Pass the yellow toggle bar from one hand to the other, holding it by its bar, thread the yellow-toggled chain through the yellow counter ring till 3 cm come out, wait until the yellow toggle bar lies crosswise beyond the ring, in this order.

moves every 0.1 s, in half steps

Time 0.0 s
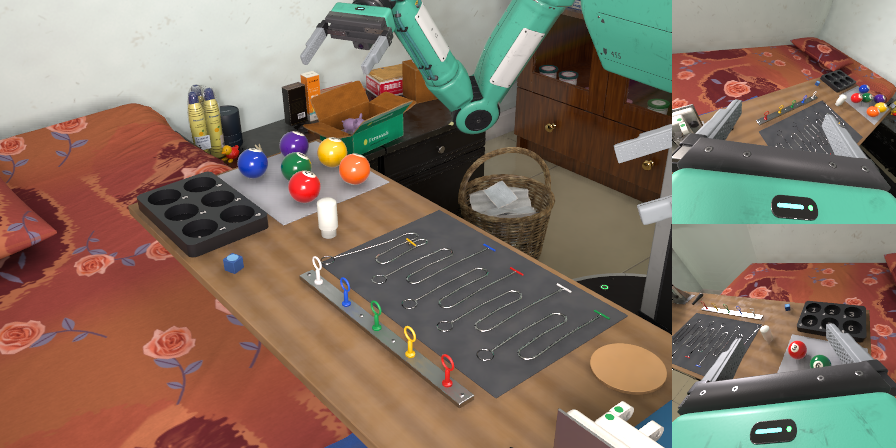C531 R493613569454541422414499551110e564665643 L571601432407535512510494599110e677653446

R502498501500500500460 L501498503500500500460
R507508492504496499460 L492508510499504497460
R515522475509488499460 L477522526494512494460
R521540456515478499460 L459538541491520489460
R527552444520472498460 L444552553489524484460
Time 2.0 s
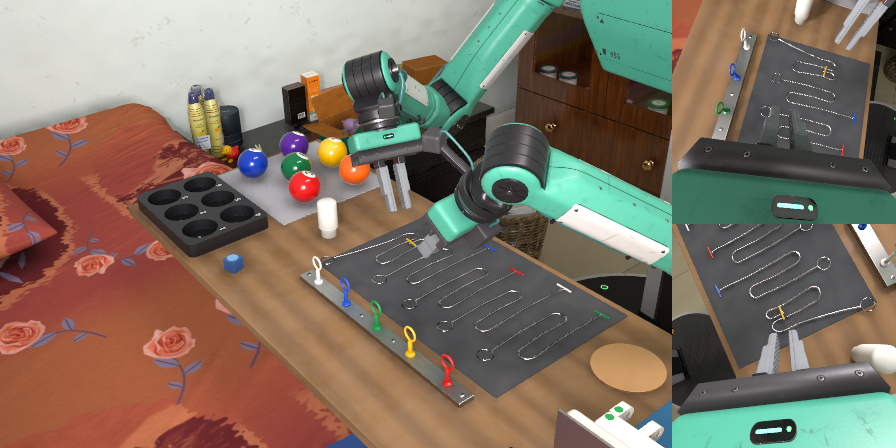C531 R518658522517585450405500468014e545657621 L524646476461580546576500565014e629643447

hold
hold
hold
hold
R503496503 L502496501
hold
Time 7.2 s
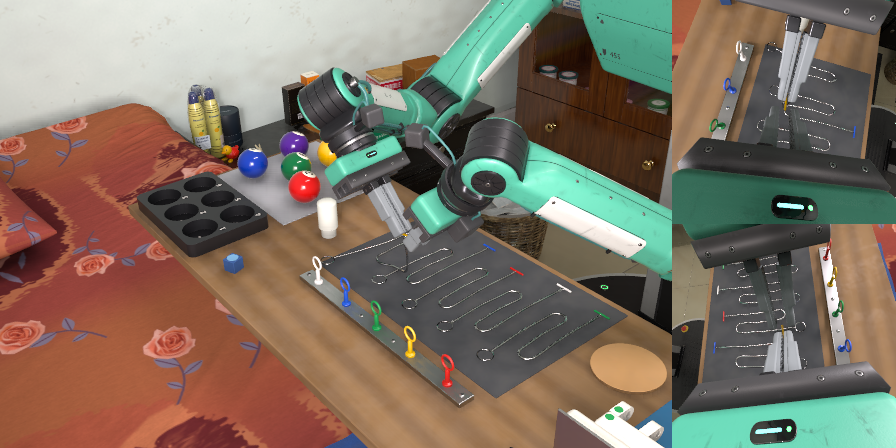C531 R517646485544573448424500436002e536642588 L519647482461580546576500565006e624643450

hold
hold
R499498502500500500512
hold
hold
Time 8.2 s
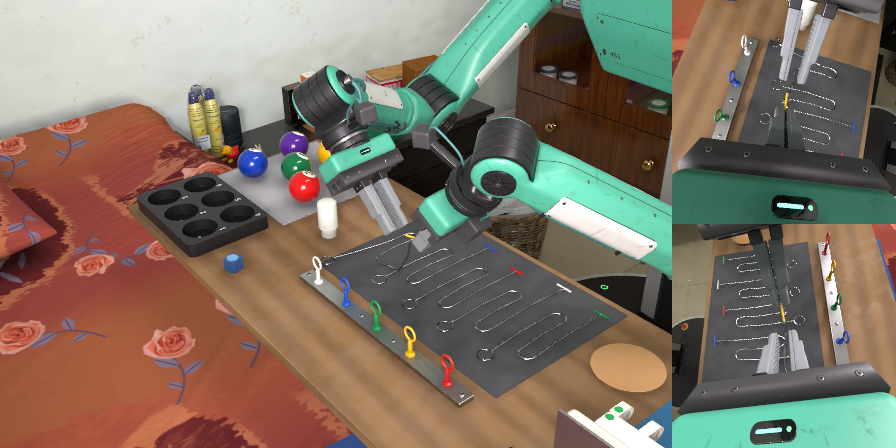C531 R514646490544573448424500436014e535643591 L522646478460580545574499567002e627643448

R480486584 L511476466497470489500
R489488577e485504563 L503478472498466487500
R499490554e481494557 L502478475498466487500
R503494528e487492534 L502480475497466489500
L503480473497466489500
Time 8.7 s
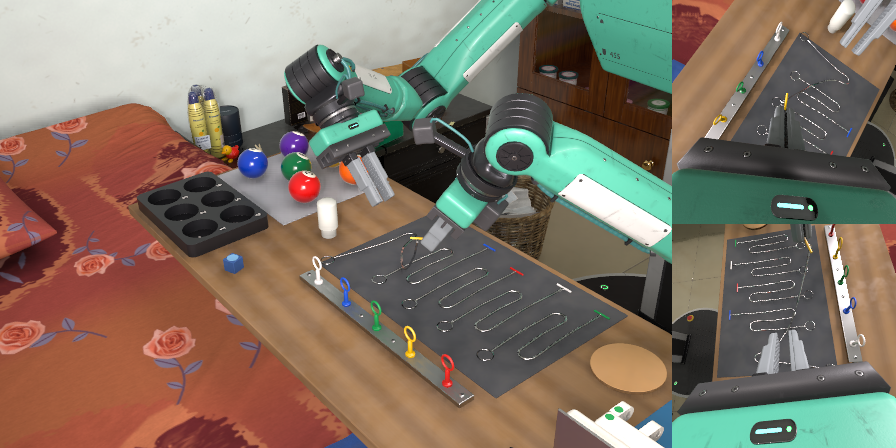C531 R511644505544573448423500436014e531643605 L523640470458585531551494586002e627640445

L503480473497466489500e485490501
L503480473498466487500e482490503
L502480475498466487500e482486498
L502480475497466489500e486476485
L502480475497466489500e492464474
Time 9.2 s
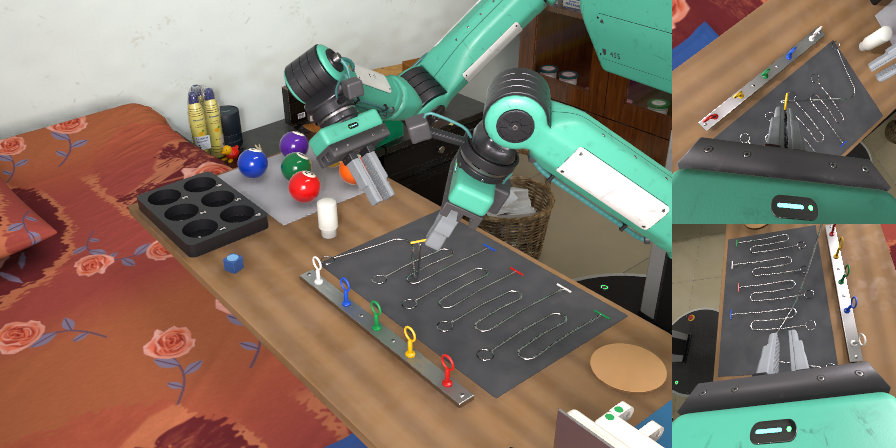C531 R511644506544573448424500436014e531644605 L523635463460590517520491597002e623636444

L504480474497466489500e493458470
L504478474497466489500e493456470
L504480474500466487500e490456473
L504478474500466487500e490452473
L504480474497466489500e489452475
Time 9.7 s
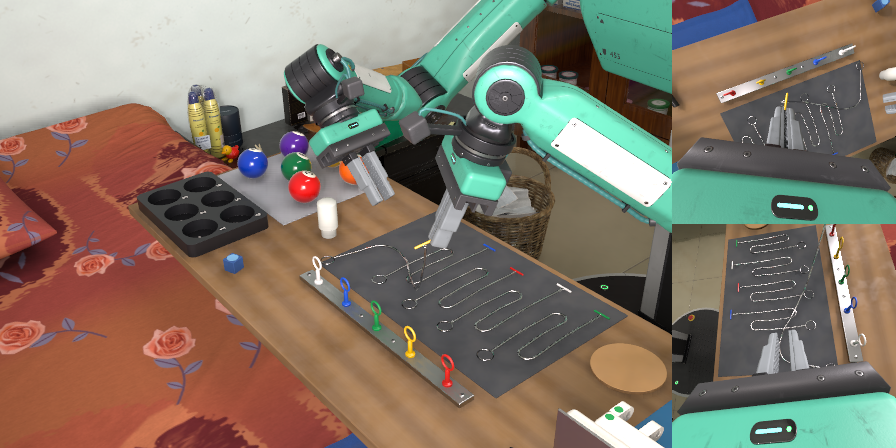C531 R511644505544573448424500435014e531643605 L524631455467594504488491599002e621625436

L505486478497466489500e490456480
L504498480500466487500e491460482
L506528489499468489500e497478491
L505564497497468489500
L507588504497468489500
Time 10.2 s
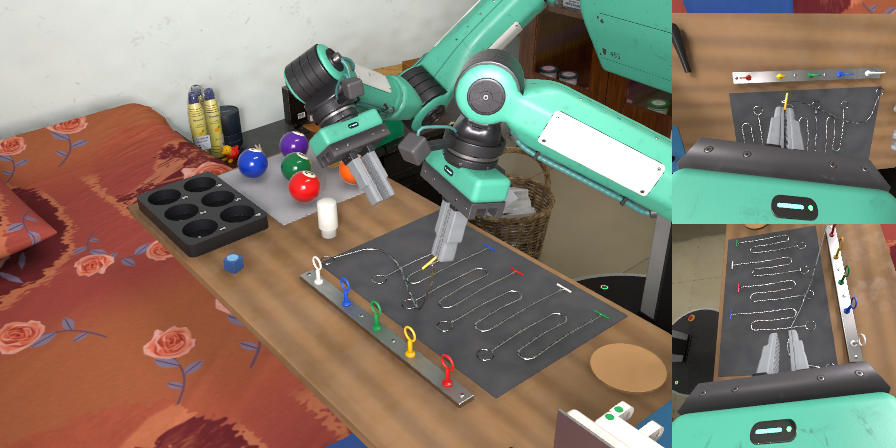C531 R511644505544573448424500435014e531643605 L525636451478597494458496591002e621618433

L506594508499472489500
L504578508498478493500
L504552506497484495500
L503526503
hold
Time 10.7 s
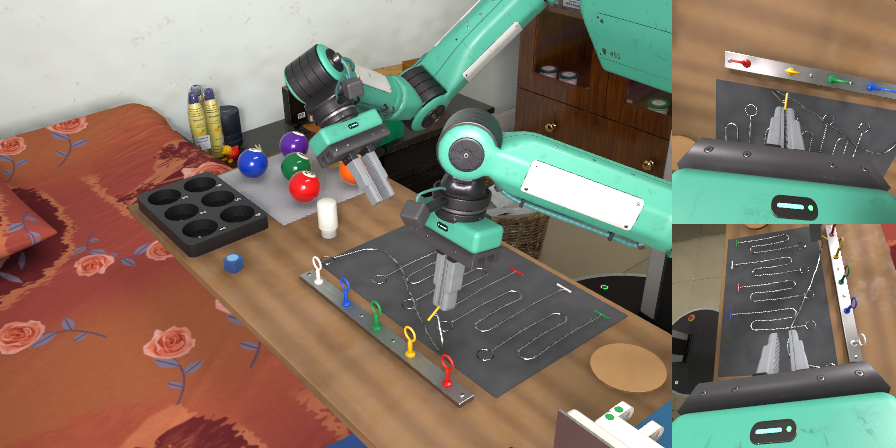C531 R511644505544573448424500435014e531643605 L526654453486598490442500581002e621625436

hold
hold
hold
hold
L501496503
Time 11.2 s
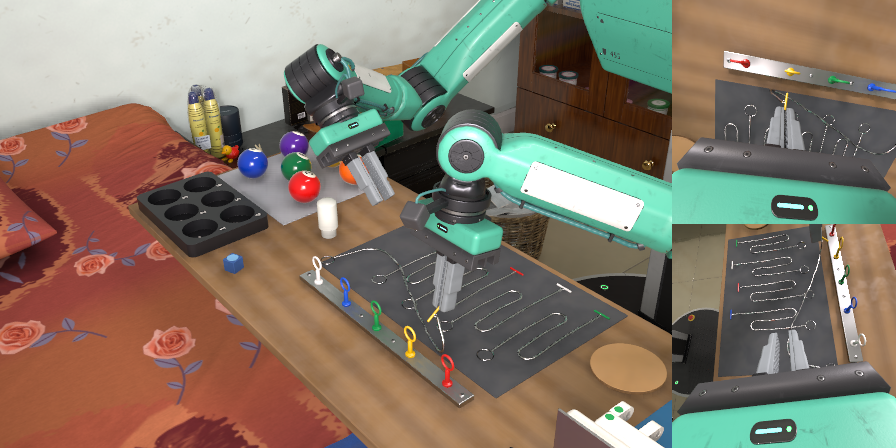C531 R511644505544573448424500435014e531643605 L526654453486598490442500582002e621625436

hold
hold
hold
hold
L480502489
L460508480
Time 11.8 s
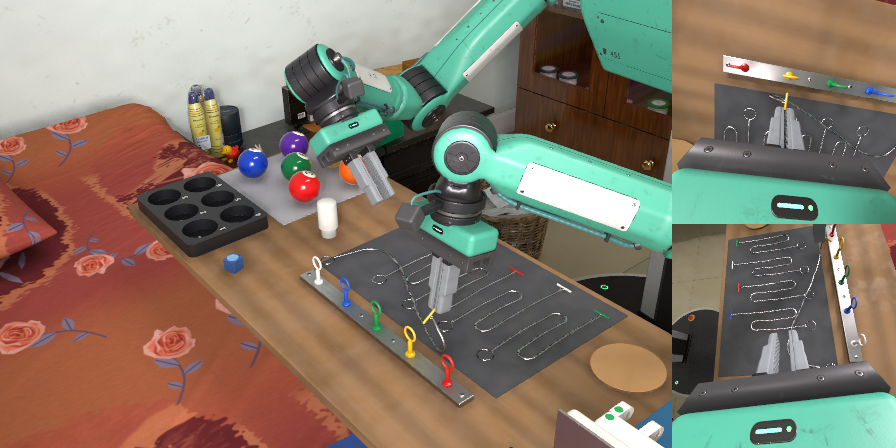C531 R511644505544573448424500435014e531643605 L523654451486598490442500582002e620624437

L462512481
L477512486
L487510489
L488510492
L492510493
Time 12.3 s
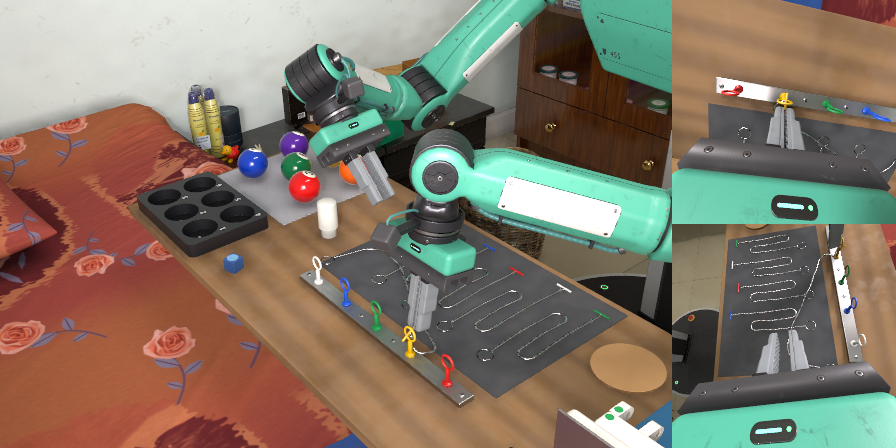C531 R511644505544573448424500435014e531643605 L517658448486598490442500582002e615623439

L496510494
hold
hold
hold
L502498501500498500500
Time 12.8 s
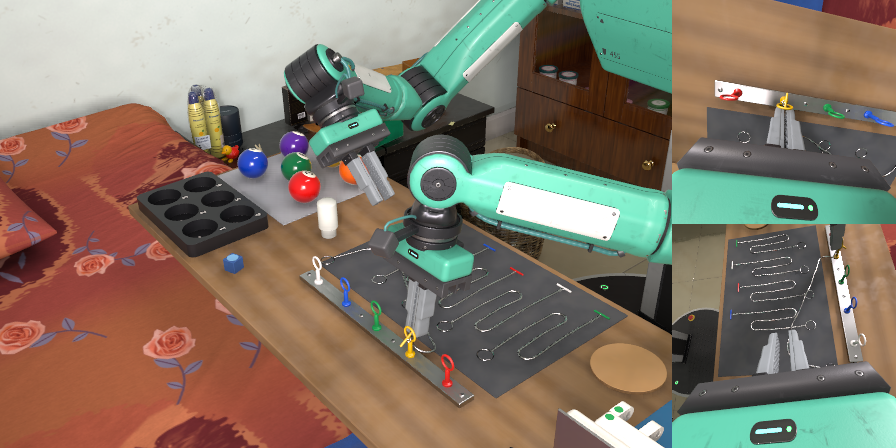C531 R511644506544573448424500435014e531643605 L516659447486598490442500582002e615623439

L502498501500498500532
hold
hold
hold
hold
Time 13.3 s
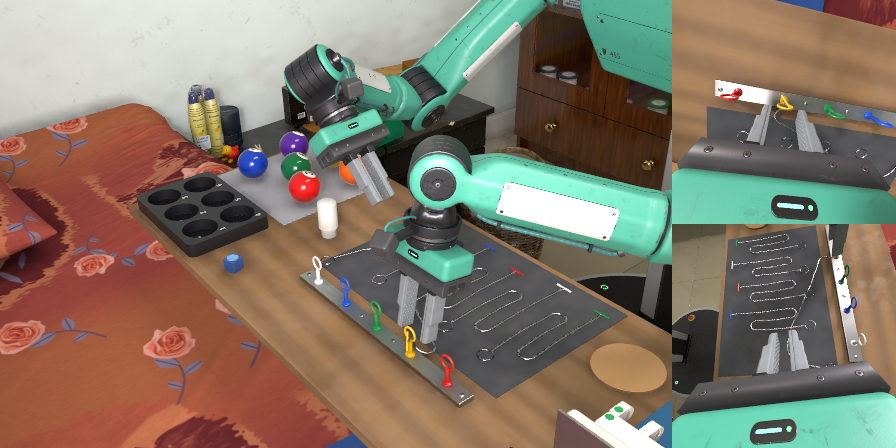C531 R511644505544573448424500435014e531643605 L516659447486598490441500581034e615623439

hold
L497496497504500493516
L489494490514500484500
L481492487519500475500
L481492487520500471500
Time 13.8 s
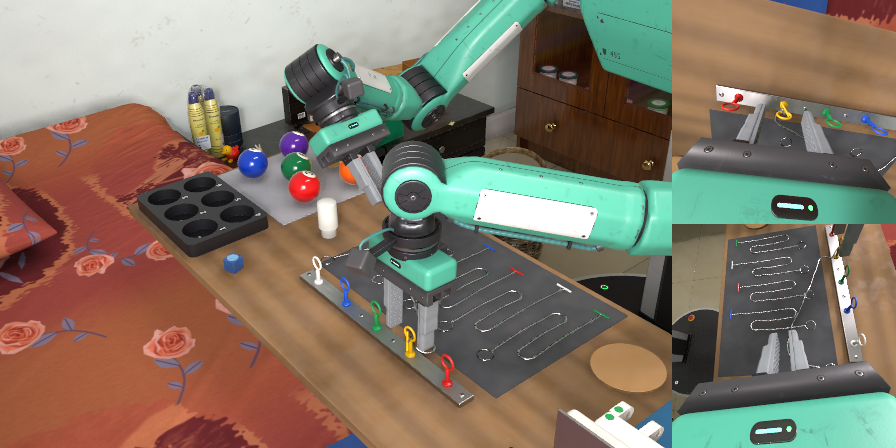C531 R511644505544573448424500435014e531643605 L513658445500600500442500581050e608619442

L486492491516500478500
L495494496508500490500
L502496501
hold
hold
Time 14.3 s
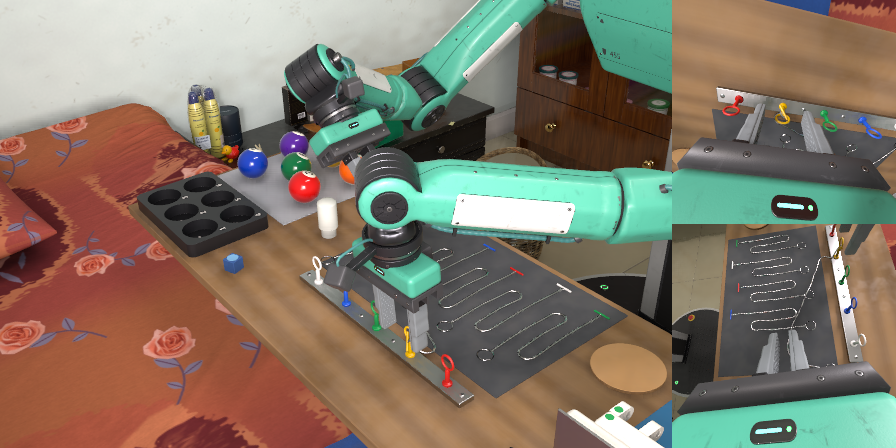C531 R511644505544573448424500435014e531643605 L512657444507600505442500581050e601614446

L501504498503488499500
L502508494506474496500
L502510494506468494500
L502510494506468496500
L502510494506468496500
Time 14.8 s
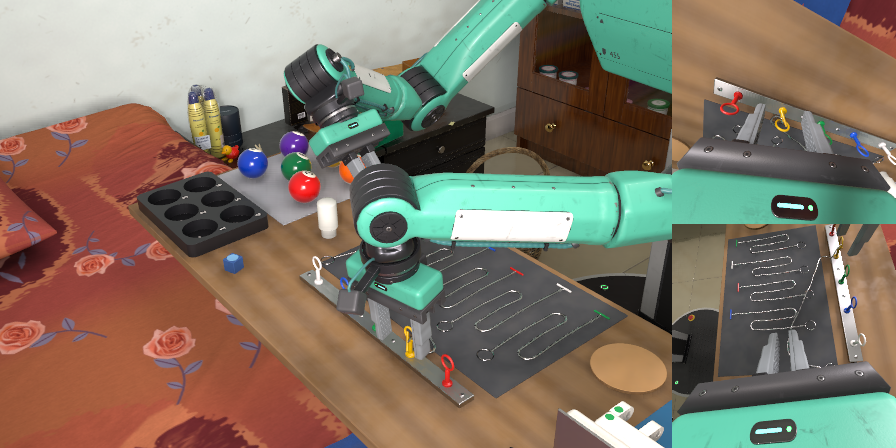C531 R511644506544573448424500435014e531643605 L512660442509599512424499565050e600614447

L502510494504470495480
L501506496503480497500
hold
hold
L503498503498500499470
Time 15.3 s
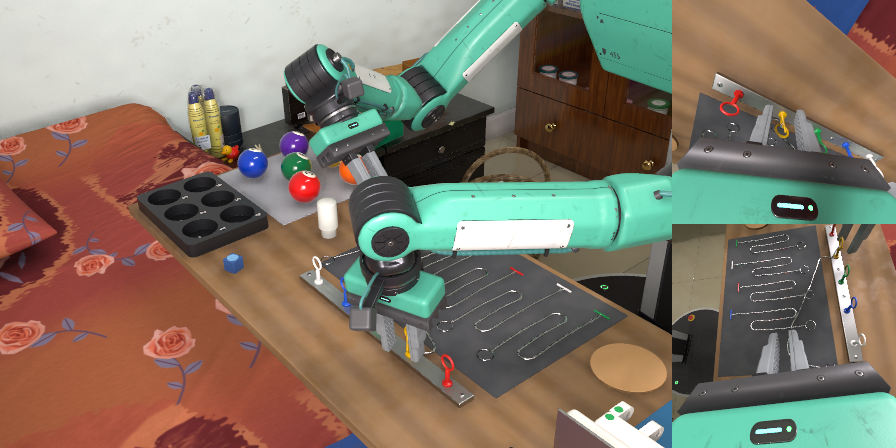C531 R511644505544573448424500435014e531643605 L512662441509598515417499555020e599614448

hold
hold
hold
L501498498
L491498491494490500500
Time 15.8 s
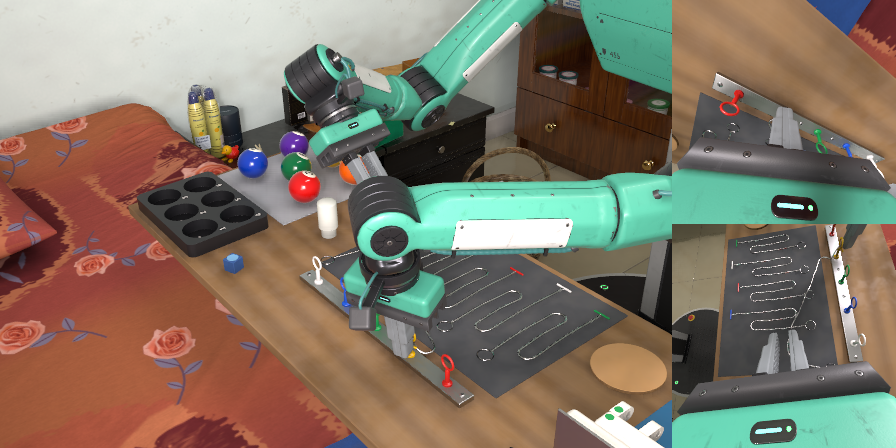C531 R511644505544573448424500435014e531643605 L512662441510599514416500555000e599614448

L480498483487478500500
L473504480483472501500
L472512478480468502500
L477516482481468500500
L482514485483464501500
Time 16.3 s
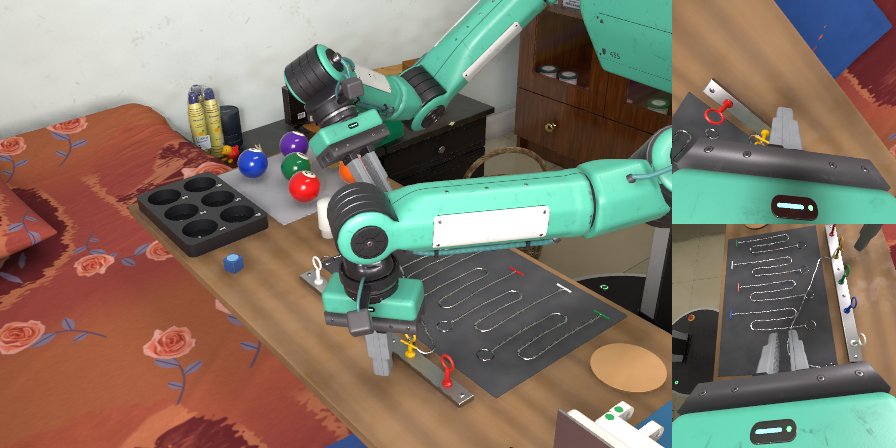C531 R511644505544573448424500435014e531643605 L505665435508600501405507529000e593610453

L491508491487454502500
L499502496491442501500e490506518
L504498501494436500500
L505500504494436500500
L508500503489448503500
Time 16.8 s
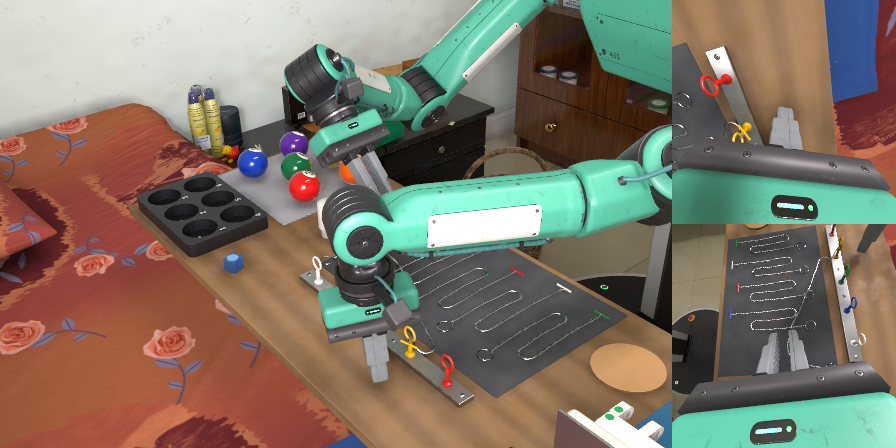C531 R511644506544573448424500435014e531644605 L504666435508600497403507476000e591611455

L512502502483460501500
L513506504481466500500e508508496
L515506507481468500500e506504496
L512504502485474499500
L508500501490482499500
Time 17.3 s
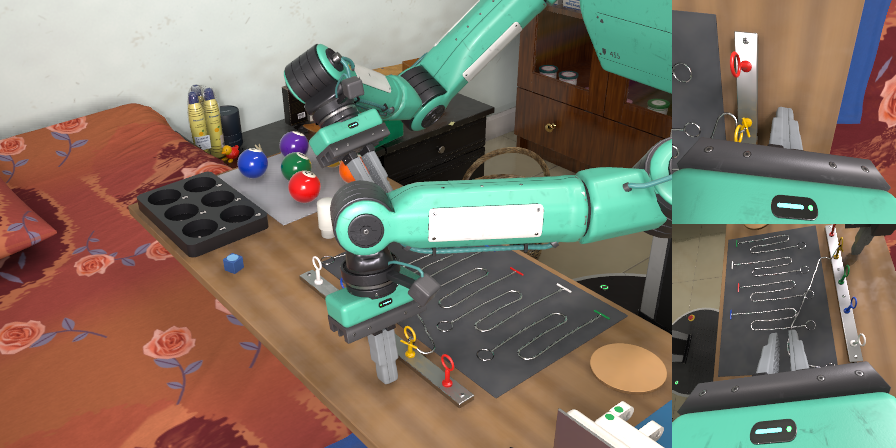C531 R511644506544573448424500435014e531643605 L507667435510598484414501449000e594614454

L504498501494490500500
hold
hold
hold
hold
L504480506508514501512
